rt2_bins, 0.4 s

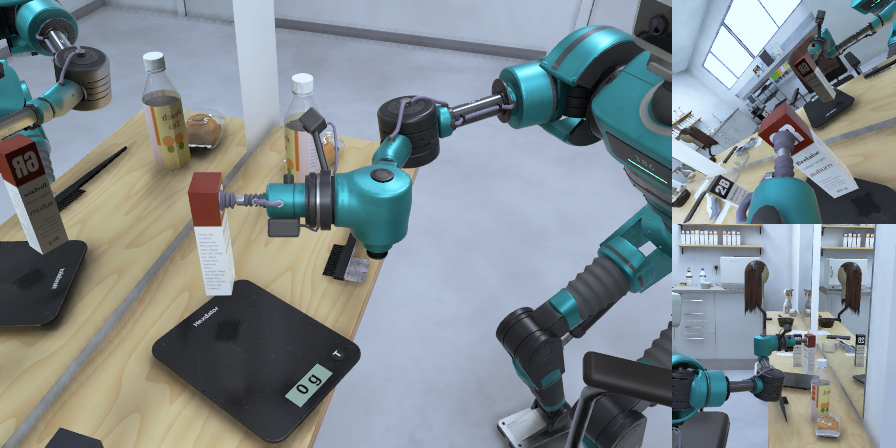R 729 -116 199, 89 -45 0, -39 -79 -47, 0. Camera 868 432 605, -36 -69 -62, -89 46 1

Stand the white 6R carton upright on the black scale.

0 125 176 107 128 128 106 255
